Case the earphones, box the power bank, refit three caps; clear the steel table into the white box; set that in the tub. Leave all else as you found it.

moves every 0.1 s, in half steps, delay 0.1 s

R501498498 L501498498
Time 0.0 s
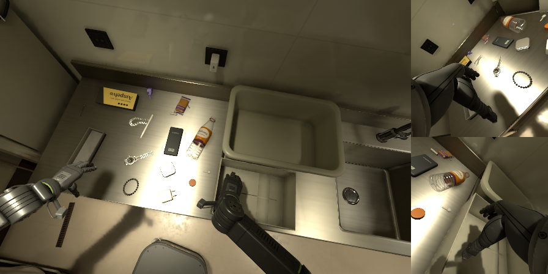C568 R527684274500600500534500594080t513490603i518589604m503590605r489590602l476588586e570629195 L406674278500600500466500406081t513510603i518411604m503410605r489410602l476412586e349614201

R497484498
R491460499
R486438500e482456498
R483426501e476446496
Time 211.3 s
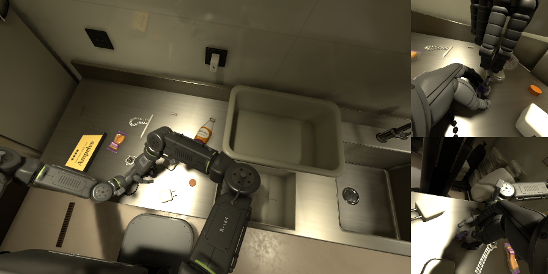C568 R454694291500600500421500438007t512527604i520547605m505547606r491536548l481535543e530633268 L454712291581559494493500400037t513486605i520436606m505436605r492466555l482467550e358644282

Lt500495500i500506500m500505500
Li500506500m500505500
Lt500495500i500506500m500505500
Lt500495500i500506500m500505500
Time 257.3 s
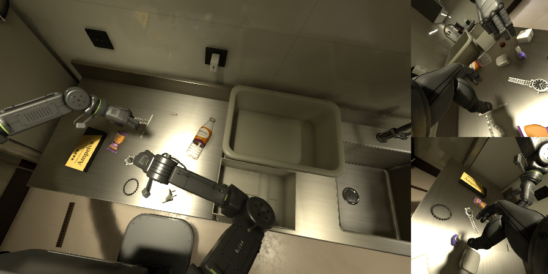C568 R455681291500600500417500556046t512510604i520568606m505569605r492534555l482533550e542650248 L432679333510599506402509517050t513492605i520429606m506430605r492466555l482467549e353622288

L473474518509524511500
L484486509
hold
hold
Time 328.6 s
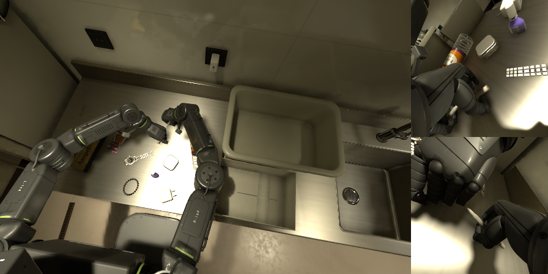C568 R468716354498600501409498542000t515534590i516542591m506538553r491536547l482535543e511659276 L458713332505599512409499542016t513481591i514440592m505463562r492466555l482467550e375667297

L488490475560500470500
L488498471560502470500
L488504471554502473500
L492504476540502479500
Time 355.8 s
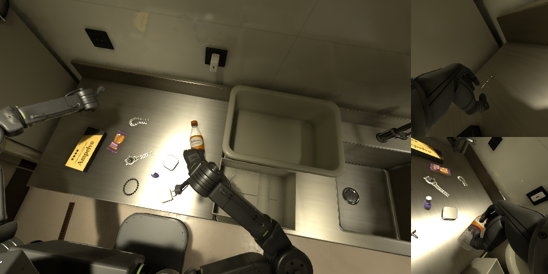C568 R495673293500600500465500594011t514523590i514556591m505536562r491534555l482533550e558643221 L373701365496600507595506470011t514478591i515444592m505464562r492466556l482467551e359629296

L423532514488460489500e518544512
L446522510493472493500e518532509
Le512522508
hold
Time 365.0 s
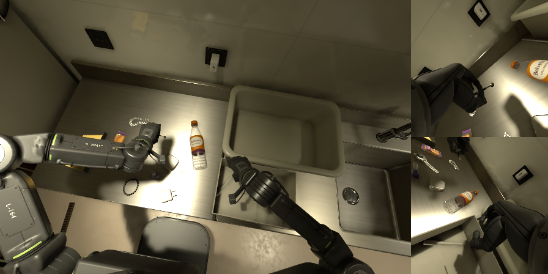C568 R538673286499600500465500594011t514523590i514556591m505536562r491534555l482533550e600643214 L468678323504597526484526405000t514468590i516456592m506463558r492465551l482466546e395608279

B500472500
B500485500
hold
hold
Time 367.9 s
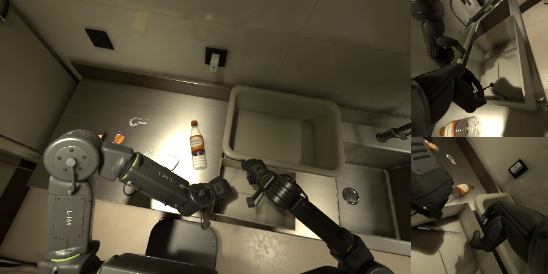C568 R545673285500600500465500594011t514523590i514556591m505536562r491534555l482533550e608643213 L525685269503600505408505461000t514468590i516456592m506463558r492465551l482466546e441603280

L606608453492550504500e588650530
L576608464493538503500e559658527
L546604478496524499500e534652520
L520588487e508632517
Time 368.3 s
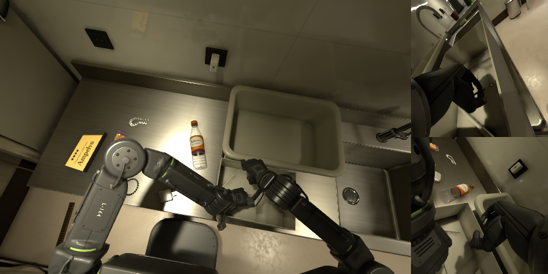C568 R545673285500600500465500594011t514523590i514556591m505536562r491534555l482533550e608643213 L542702261499600501401499487000t514468590i516456592m506463558r492465551l482466546e457624284

L507568493e498606513
L502542497e497570505
L499520497e496538502
hold
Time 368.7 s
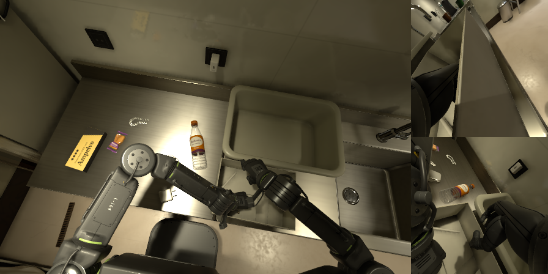C568 R545673285500600500465500594011t514523590i514556591m505536562r491534555l482533550e608643213 L545715260500600500400499492000t514468590i516456592m506463558r492465551l482466546e457643287

hold
hold
hold
hold
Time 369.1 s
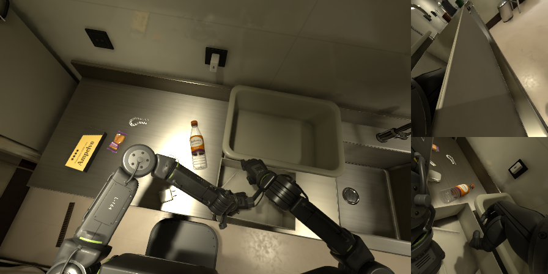C568 R545673285499600500465500594011t514523590i514556591m505536562r491534555l482533550e608643213 L545715260500600500400500492000t514469590i516456592m506463558r492465551l482466546e457644287

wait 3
R513496506500494500500 Lt500499500i500502499
R528494512500488500500 Lt499500500i500501500
R547492519500482500500 Lt500501500i500499500
R560490525501478498500 Lt500502500i500498500
R567488530501474498500 Lt501503500i500497500
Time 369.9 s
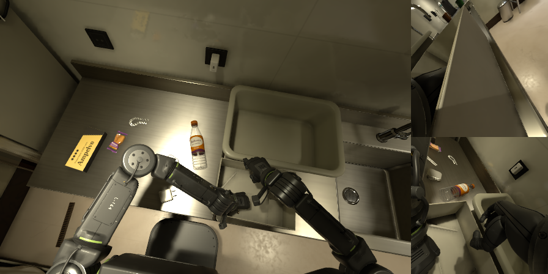C568 R550673287499600499458500591011t514523590i514556591m505536562r491534555l482533550e609643210 L545715260500600500400500492000t513469591i516456592m506463558r492465551l482466546e457644287

R567488530501474498500 L496496499t500505500i499493500m500500501r500500501l500500501
R562490526501476498500 L496474499t500508500i498490500m500500503r500500502l500501502e493504503
R552492523503480499500 L497450498t500506500i499491500m500500504r500500503e484508506
R534494513500486500500 L498428499t500503500m500500502r500500502l500501502e481516507
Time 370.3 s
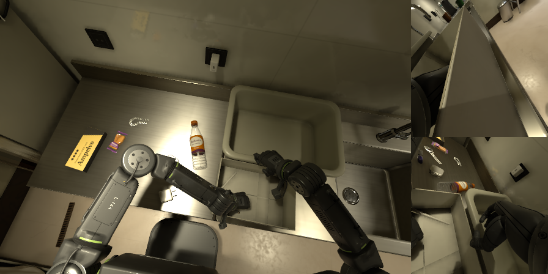C568 R561671292500600500446500584011t514523590i514556591m505536562r491534555l482533550e609643210 L545713260500600500400500492007t514475591i515448592m506464560r492465552l482467548e456644287

R517496507 L498416499m500500502r500500502e478512507
Re502496504 L497398498l500500501e485476504
L494382501t501500500e489442502
L481374507500496500500r500501501e479424503
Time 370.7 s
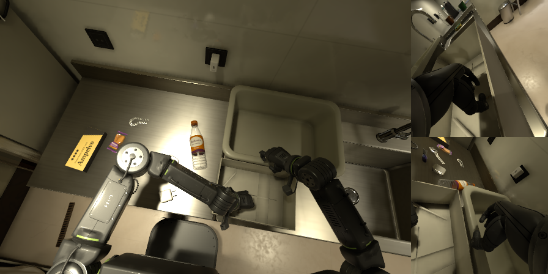C568 R564671294500600500442500582011t514523590i514556591m505536562r491534555l482533550e609643210 L545699260500600500400500492010t514477590i515444592m506464562r492465554l482467549e453641288

L465378517500492500500e463428505
L434402535500482500500
L405432550500476500500
L384454562500470500500
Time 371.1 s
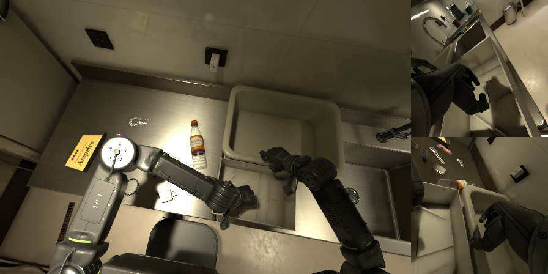C568 R565671294500600500442500582011t514523590i514556591m505536562r491534555l482533550e609643210 L540683263500600500401500488011t515477591i515444592m506464562r492466555l482467549e447633289

L377466570502468501500
L378474572503464499500
L381482577504460498500e373492493
L391490581504456493500e380496485
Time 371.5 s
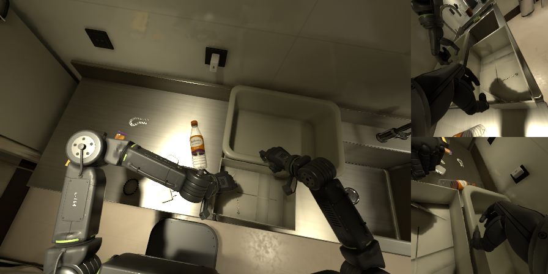C568 R564671294500600500442500582011t514523590i514556591m505536562r491534555l482533550e609643210 L520675275501600501405501468011t515477591i515444592m506464562r492466555l482467549e422629290

L399496584507454493500
L406502584508452491500
L409502583509452489500
L409504583509452489500
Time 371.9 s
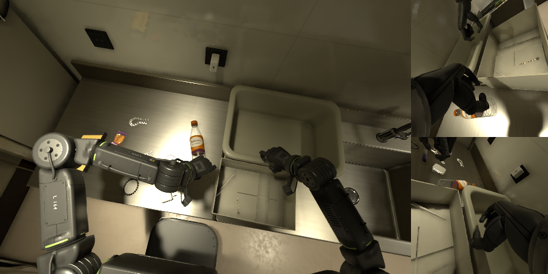C568 R564671294500600500442500582011t514523590i514556591m505536562r491534555l482533550e609643210 L504675289505600505416507446011t515477591i515444592m506464562r492466555l482467549e406630287

L409504583509452489500
L410504585509452489500
L411502583509454489500e434516469
R498498499 L419502576509456489500
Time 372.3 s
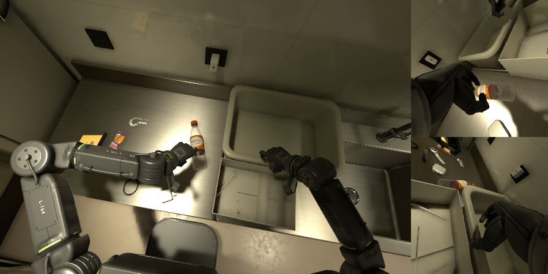C568 R564671294500600500442500582011t514523590i514556591m505536562r491534555l482533550e609643210 L490675303509599512434515426011t515477591i515444592m506464562r492466555l482467549e393634282

L428502565508462491500
L450502543506474494500
hold
hold
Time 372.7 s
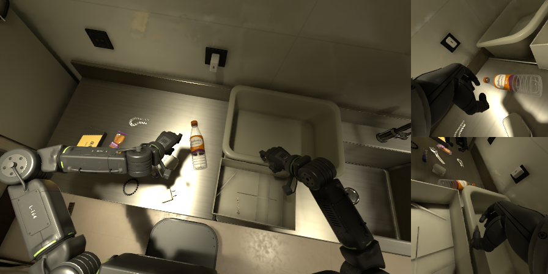C568 R564671294500600500442500582011t514523590i514556591m505536562r491534555l482533550e609643210 L479676313511598517450520416011t515477591i515444592m506464562r492466555l482467549e387636279

L496500502502498501500
hold
hold
L499498497
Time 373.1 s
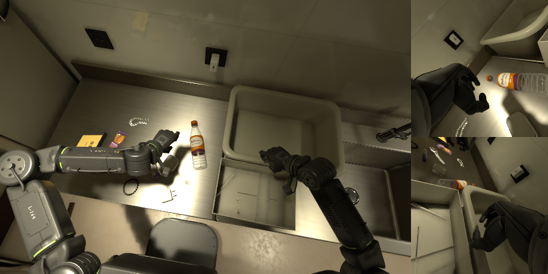C568 R564671294500600500442500582011t514523590i514556591m505536562r491534555l482533550e609643210 L479676314510598518451521415011t515477591i515444592m506464562r492466555l482467549e387636279

R499488497e500492500 L499488497e502488501
R499472497e500476500 L499472497e502472501
R499454497e500456500 L499454497e502452501
R497440498e499444502 L498440499e500442500
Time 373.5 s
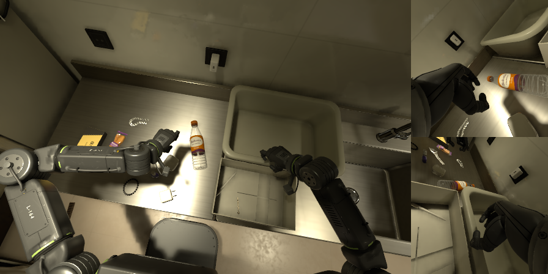C568 R565668294500600500442500582011t514523590i514556591m505536562r491534555l482533550e609642210 L479673313510598518451521415011t515477591i515444592m506464562r492466555l482467549e387634279

R497432498e499440504 L498432499e500438500
R498432499e499440504 L498432499e500438500
R498442499e499442502 L498442499e500442500
R498460499e500454500 L498460499e502456501
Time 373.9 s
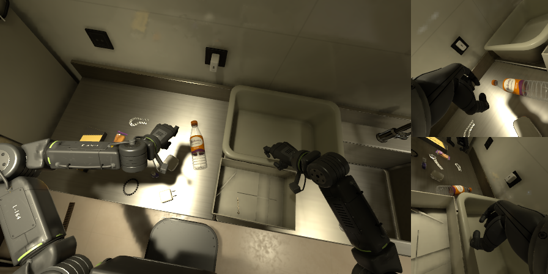C568 R564658294500600500442500582011t514523590i514556591m505536562r491534555l482533550e609632210 L479663314510598518451521415011t515477591i515444592m506464562r492466555l482467549e387624279

hold
hold
hold
hold
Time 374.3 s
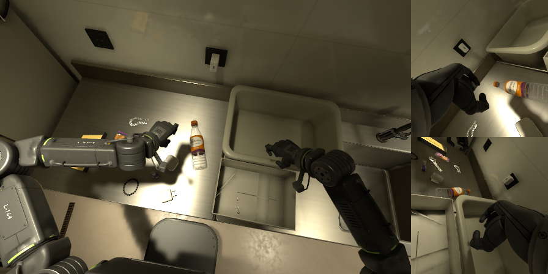C568 R564655294500600499442500582011t514523590i514556591m505536562r491534555l482533550e609627210 L479660314510598518451521415011t515477591i515444592m506464562r492466555l482467549e387619279

B500501500
B500507500
B500518500
R493496500501500498500 B500531499
B500543499
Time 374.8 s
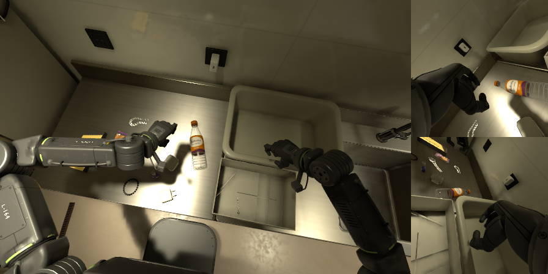C568 R562655294499600500442500582011t514523590i514556591m505536562r491534555l482533550e605627210 L477659314510598518451521415011t515477591i515444592m506464562r492466555l482467549e383619279

R488494499 B500552500
B500558500
L499498497 B500562499
B500563499
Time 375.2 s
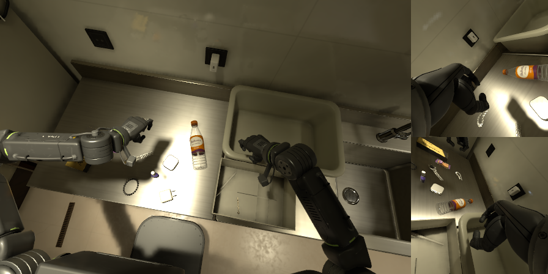C568 R536654298500600500442500582011t514523590i514556591m505536562r491534555l482533550e577627215 L450660318510598518451521415011t515477591i515444592m506464562r492466555l482467549e355619284

B501560499
B501554499
B500547500
B500537500
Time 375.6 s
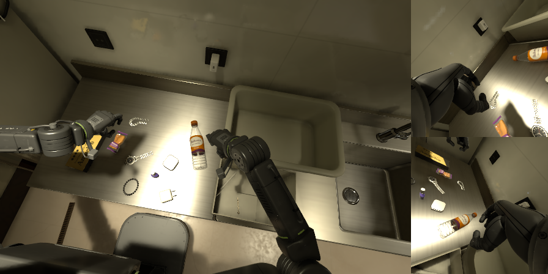C568 R511654303501600500443500582011t514523590i514556591m505536562r491534555l482533550e553627219 L425660323511598518451521415011t515477591i515444592m506464562r492466555l482467549e332619289

B500525500
B500512500
hold
hold
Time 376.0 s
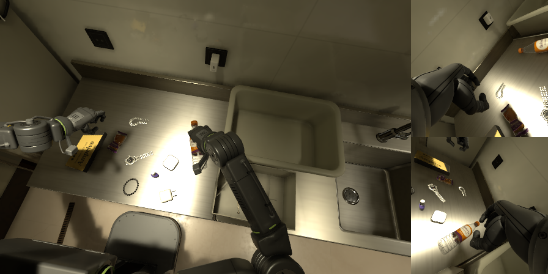C568 R502654304501600500443500582011t514523590i514556591m505536562r491534555l482533550e547627220 L416659324511598518451521415011t515477591i515444592m506464562r492466555l482467549e325619290

hold
hold
hold
hold
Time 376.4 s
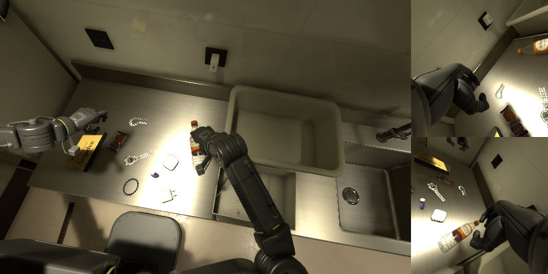C568 R503654304500600500443500582011t514523590i514556591m505536562r491534555l482533550e547627220 L417659324510598518451521415011t515477591i515444592m506464562r492466555l482467549e325619290

Lt500503505i499495506m499500506r500500502l501500501
Lt500513512i500484512m499496521r500502513l501502508
Lt500526513i501473512m498475538r498487537l500497526
Lt500529507i503476506m498456535r497457545l497474539
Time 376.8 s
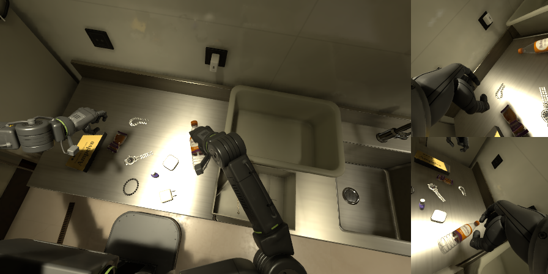C568 R503654304500600500443500582011t514523590i514556591m505536562r491534555l482533550e547627220 L417659324510598518451521415024t515484599i514433602m506463576r492468563l483469554e325619290

Lt498521501i504483500m497457522r497445532l493449529
Lm501469506r500459511l494450511
Lm501484500r501478499l498471498
Ll500489496
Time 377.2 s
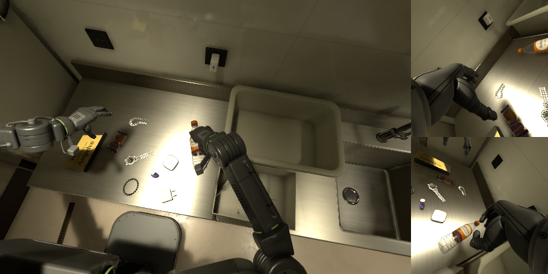C568 R503654304500600500443500582011t514523590i514556591m505536562r491534555l482533550e547627220 L417659324510598518451521415081t513510603i518411604m502416606r489416604l476420589e325619290

Lr500495499l500495497
Rt500498502i499504502m500501501
Rt500486510i499518506m499506514r500500504l501500502
Rt500468511i500534505m498529532r499512530l500502518
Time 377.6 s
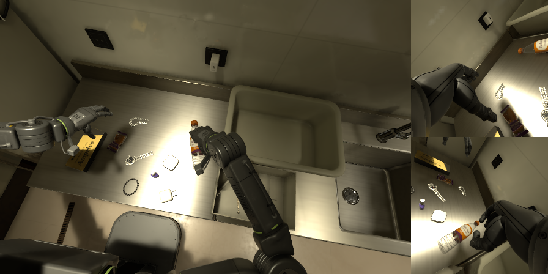C568 R503654304500600500443500582013t514522592i514559593m505537563r491533556l482532551e547627220 L417659324510598518451521415081t513510603i518410604m503411605r490410602l477414587e325619290

Rt499454500i503543498m498555531r497546541l496525536
Rt498459489i505536492m499565514r497569529l492559527
Ri504521492m500545499r499565504l492567504
Rm500525493r501533493
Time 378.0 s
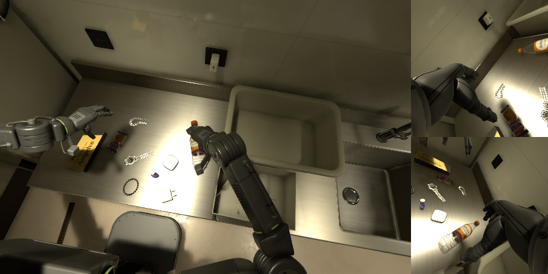C568 R503654304500600500443500582080t514478597i516602594m503586598r489572598l479555587e547627220 L417659324510598518451521415081t513510603i518410604m503411605r490410602l477415587e325619290

Rt500498497m500510496r501516492l500519487
Rl501507493
Rl500505494
hold
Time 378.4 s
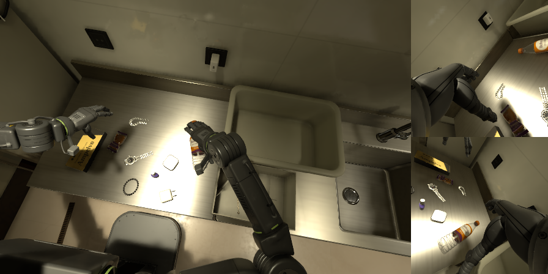C568 R503654304500600500443500582080t513469589i518610590m503610591r489610589l475602573e547627220 L417659324510598518451521415081t513510603i518410604m503411605r490410602l477414587e325619290

hold
Rl500501499
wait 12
R473508504500496500500t500504504i500495504m500495504r500495504l501496505 L478506490488482492500t500490501i500504501m500504500r500504500l500504502
R446518512500492500500t500509508i500490508m500489508r500490508l502492509 L456514480477462485500i500510501m500510500r500510500l500508504
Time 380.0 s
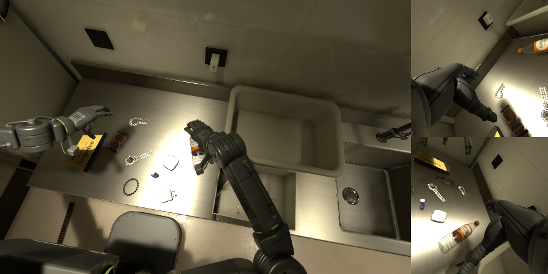C568 R503654304500600500443500582080t513469589i518610590m503611591r489611588l474605569e547627220 L417659324510598518451521415081t513510603i518411604m503411605r490410602l476413586e325619290

R409532521500486500500t500511509i500488509m500487509r500488509l502490511 L437522472464444478500t500490501i500512501m500512500r500511500l500510505
R379542527500482500500t500509506m500494504r500494504l501495505 L426528467457434474500t500492501i500511500m500512500r500511500l500505502e457496467
R362550531500478500500t500505503i500494503m500495503r500494504l501495504 L422530465456430473500t500493501i500501500m500499500r500505500e456478461
R354552533500476500500t500503502i500497502m500497502 L419530463454428472500t500487500i500503500m500501500r500504500l500501500e453480455
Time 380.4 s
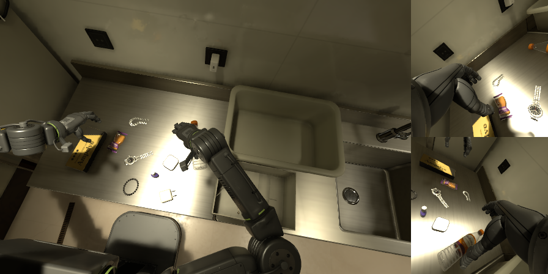C568 R486661309501600499435501576080t513481598i518597599m503599600r489600597l476595581e544629232 L406664319521598501486504401060t513496605i518424605m503424605r490424602l477423591e318619285

R352552531502476501500t500498499i500498501m500498501r500497502 L420532461453428473500t499500500i500501500m500501500e448484451
R349554532502476501500t500500499i500495502m500496501 L420534461453428473500t500496500i500505500m500505500e446498447
R349554532502476501500t500498498i500499500m500499500 L420534461453428473500t500504500i500502500e448510444
R350554535502476501500t500502501i500501499m500501500 L420536461453426473500i500501500e443520438
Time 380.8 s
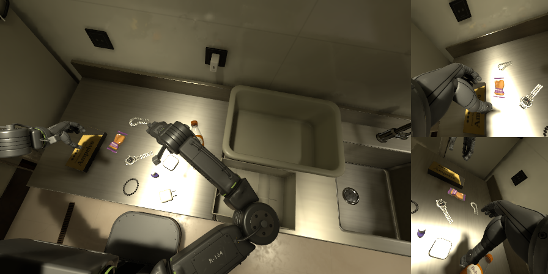C568 R465669313501600500427501568080t513481598i518593601m503595601r490597599l477591583e538633246 L396668314536593490519482404054t512492605i518427605m503425605r490425602l477424591e311618279

R350554535502476501500t500506503i500499501m500500501 L421538460453428473500
R351554533502476501500t500500501i500501500m500501500 L422540458453428473500
R351554533502476501500t500501500i500502499m500499500 L424542459454428472500
R351554533502476501500t500499500i500502500m500501500l499501499e384530584 L425542457454428472500
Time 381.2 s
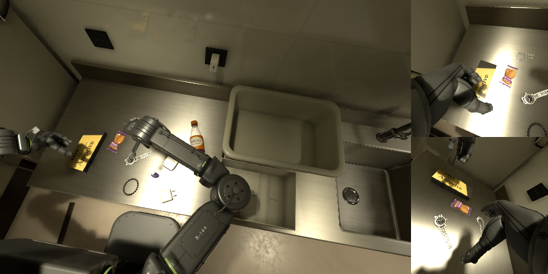C568 R438678320500600499417501556080t513483600i518595601m503596602r490597599l477591583e519639266 L382675306558580486552450431055t513494605i518427605m503426605r490425602l476424591e300623264

R351556533502476501500i500501500 L428546457454428472500
R353554534502476501500 L432548457453428473500
R353554534502476501500 L438554459453428473500
R353554534502478501500m500499500 L449560461454432475500
